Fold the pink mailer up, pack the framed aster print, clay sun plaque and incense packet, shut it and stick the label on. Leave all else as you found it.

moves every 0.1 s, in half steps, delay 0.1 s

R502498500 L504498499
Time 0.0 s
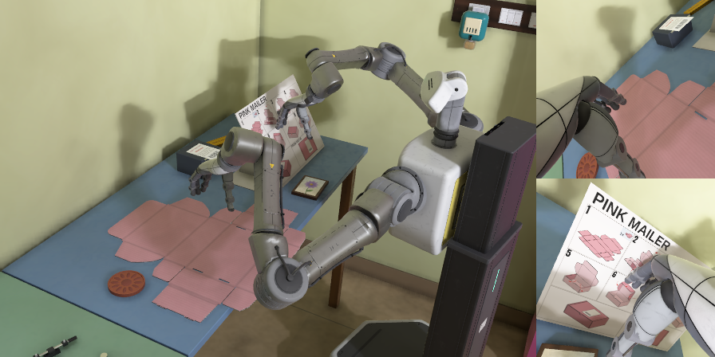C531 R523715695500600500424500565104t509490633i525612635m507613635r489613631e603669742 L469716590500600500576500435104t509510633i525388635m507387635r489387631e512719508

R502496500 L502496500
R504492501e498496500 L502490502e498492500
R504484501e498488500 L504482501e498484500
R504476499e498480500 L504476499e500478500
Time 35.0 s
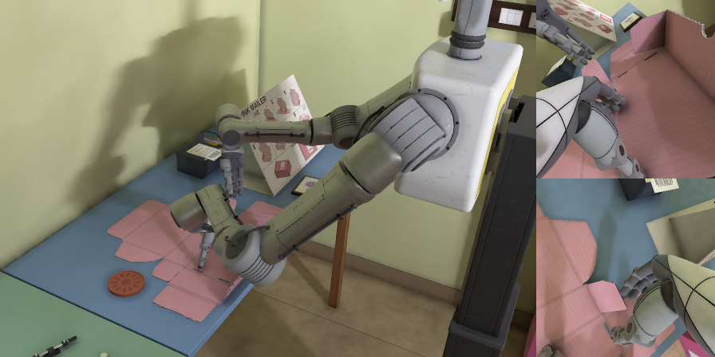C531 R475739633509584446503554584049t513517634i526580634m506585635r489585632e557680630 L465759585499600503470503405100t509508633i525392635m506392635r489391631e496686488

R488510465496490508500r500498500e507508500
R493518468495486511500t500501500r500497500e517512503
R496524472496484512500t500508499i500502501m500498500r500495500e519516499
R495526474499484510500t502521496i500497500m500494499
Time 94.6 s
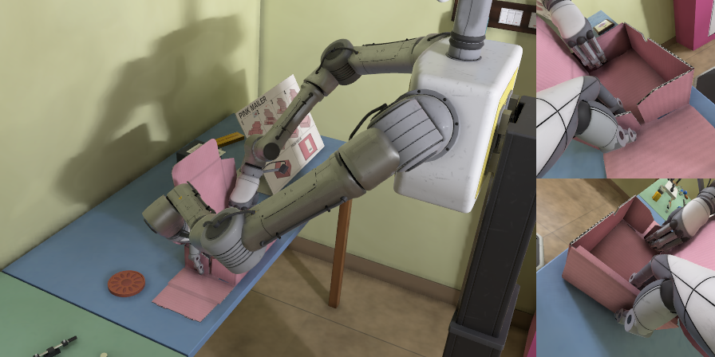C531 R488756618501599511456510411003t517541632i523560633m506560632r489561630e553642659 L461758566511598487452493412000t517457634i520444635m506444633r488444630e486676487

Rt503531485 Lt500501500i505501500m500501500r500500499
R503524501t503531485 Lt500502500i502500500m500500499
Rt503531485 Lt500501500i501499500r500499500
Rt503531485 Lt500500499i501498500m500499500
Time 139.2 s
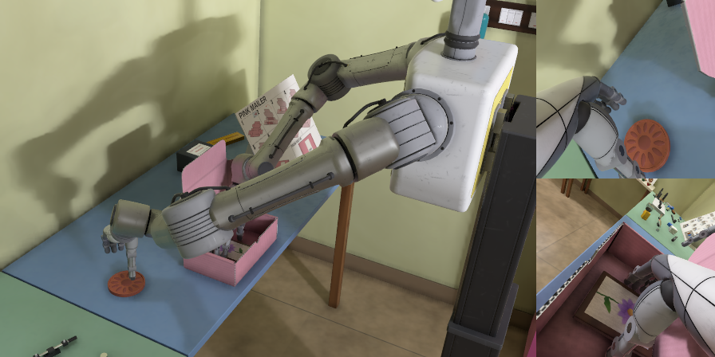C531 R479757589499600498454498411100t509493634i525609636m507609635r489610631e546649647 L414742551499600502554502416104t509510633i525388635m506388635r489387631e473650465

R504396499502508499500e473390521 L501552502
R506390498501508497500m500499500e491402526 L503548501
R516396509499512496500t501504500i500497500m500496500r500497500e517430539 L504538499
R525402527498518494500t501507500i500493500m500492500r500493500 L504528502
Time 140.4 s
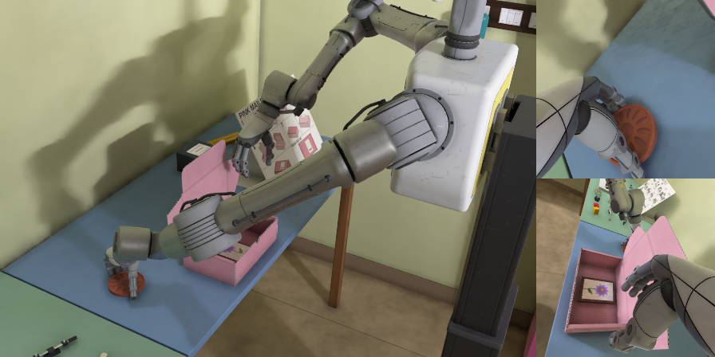C531 R496704617511599499418509443067t512509634i525593636m506592636r489591631e572612677 L413759552499600502554502416092t510504635i525396635m506395635r489396631e476660474

R548438576502530489500t500505500i500497500r500499500e565438519 Lt499493501i500506501m500504500r500505500
R548438576502530489500t500498500e568440515 Lt499491501
R547438574502530489500e567442511 Lt499490502m500504500
R547438574503532491500e567448506 Lt500488502i499505500r500501500
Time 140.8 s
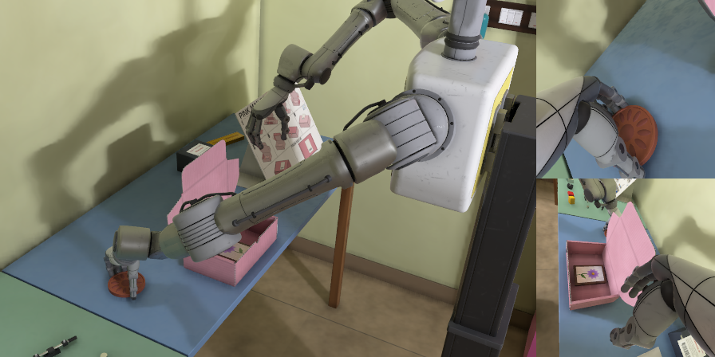C531 R506691633518598497408515463060t512513634i525589636m506590635r489590631e589599682 L413759552499600502554502416090t510504634i525399636m506397635r489401631e476660474

R546442575502532489500 L504480499t500487501i499506500m500504500
R544448581504532488500 L504452499t499486501i499507500
R538462585504534488500 L502434499t499486501i499509501m500505500r500503500
R532480587504536488500 L503428501t499484501i499510501m500507500
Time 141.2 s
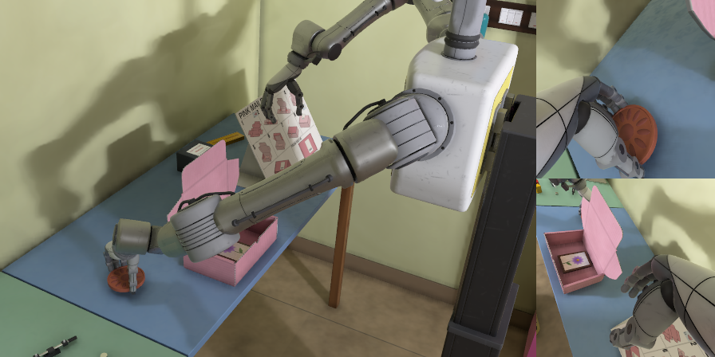C531 R515680648523597494404521483060t512513634i525589636m506589635r489590631e604589683 L414755552499600502554502416089t510503635i525398635m506397635r489401631e475658471

R527492590502536489500 L504446499t499483501i499511501
R525498592502534489500e513492498 L502474499t500481502i499511501r500503500
R525500592504534488500 L502492499t500479502i499512501m500507500
R524500590504534488500 Lt500478502r500503500
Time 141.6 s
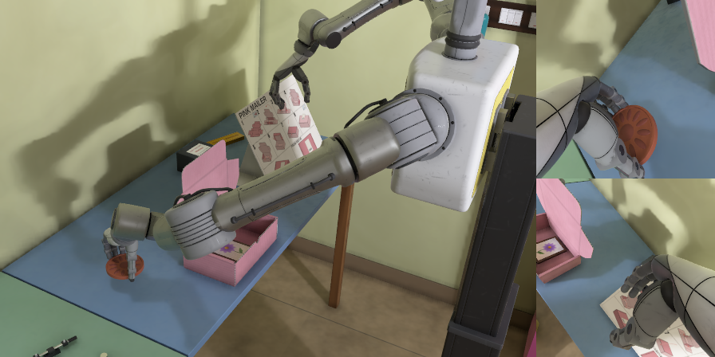C531 R521677670528595488405530513060t512513634i525589636m506589635r489590631e612587683 L414744552499600502554502416088t510503634i525399636m506397635r489402631e474652466

R524500590504536488500 Lt500477501i499513501m500508500
R526498589505536489500 Lt500476501i499514501r500504500
R526498589505534489500 Lt500475501m500509500
R526498589505534489500e486500500 Lt500473501i499515501
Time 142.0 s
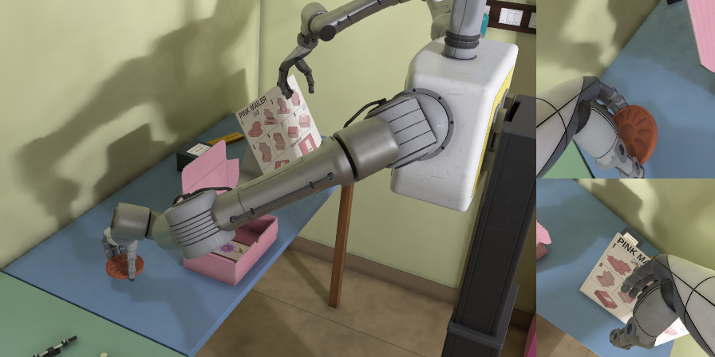C531 R526677689532593481415537538060t512513634i525589636m506589635r489590631e615587683 L414744552499600502554502416088t510503634i525399636m506398635r489402631e473652466

R519500564504526492500 Lt500472501i499516501
R509498528502512496500 Lt500471501m500510500r500504500
Lt500470500i499517500r500505500
Lt500468500i499518500
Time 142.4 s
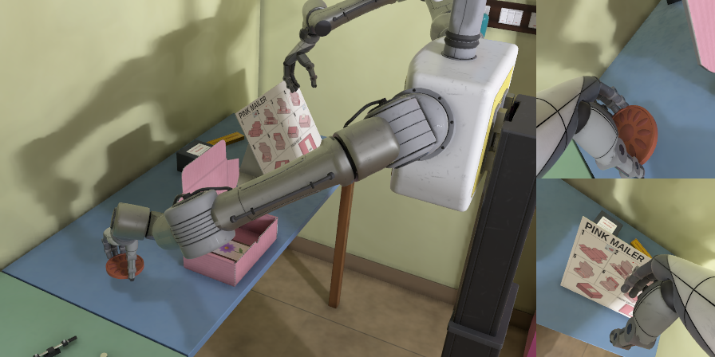C531 R529677701533592477424540551060t512513634i525589636m506589635r489590631e614587683 L414744552499600502554502416088t510503634i525400636m506398635r489403631e473652466

R502498496 Lt500467500
Lt500465500i498518500m500511499
Lt500465500
R501500497 Lt500467500
Lt499468500m500510500
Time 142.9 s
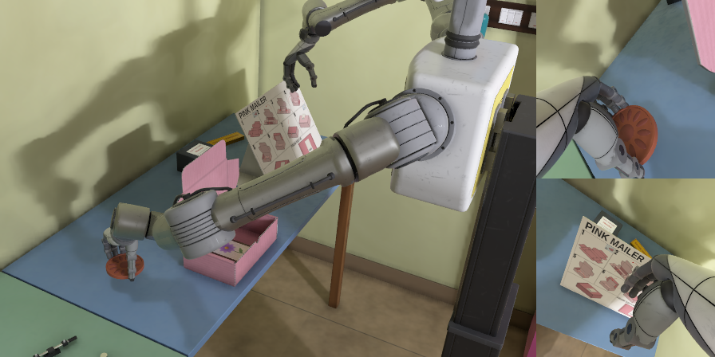C531 R529677700533592478424540551060t512513634i525589636m506589635r489590631e614587683 L414744552499600502554502416087t510503634i525400636m506398635r489403631e473652466

Lt499469500i499517500
Lt499470501m500509500
Lt499469501
L503488498t499470501i498516501
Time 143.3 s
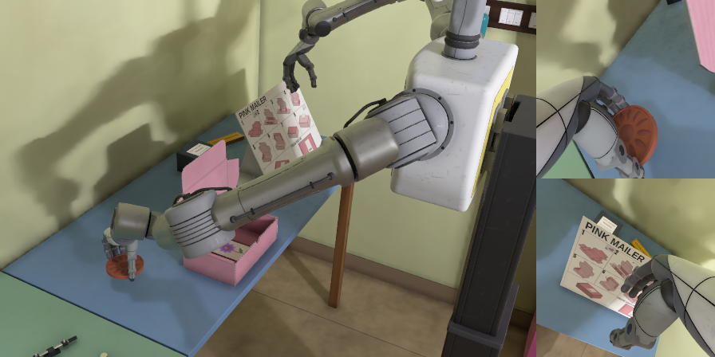C531 R529678700533592478424540551060t512513634i525589636m506589635r489590631e614587683 L414744552499600502554502416087t510503634i525400636m506398635r489403631e473652466

L507448496500502500500t499470501
L517416489500504500500t499470501e485440467
R502498496 L545428467500506500500t499469500i499517500
L573458447500508500500t499466500i499518500m500510500
